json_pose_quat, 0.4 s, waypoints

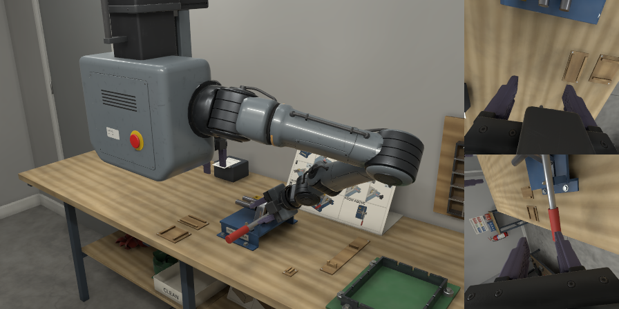R 280 -113 180, 0 82 -57, 0 -57 -82, 42. L 462 243 187, 0 -1 -100, -100 0 0, 74. Base. Camera -702 -908 818, 70 63 -34, 67 -75 -3
{"right": {"position": [0.280, -0.113, 0.180], "rotation": [0.462, -0.887, -0.002, 0.000], "gripper": 0.042}, "left": {"position": [0.462, 0.243, 0.187], "rotation": [0.001, 0.707, -0.708, 0.003], "gripper": 0.074}, "base": [0.000, 0.000, 0.000]}

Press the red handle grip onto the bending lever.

{"right": {"position": [0.284, -0.120, 0.195], "rotation": [0.463, -0.887, 0.001, 0.004]}, "left": {"position": [0.462, 0.242, 0.187], "rotation": [0.000, 0.707, -0.708, 0.003]}}
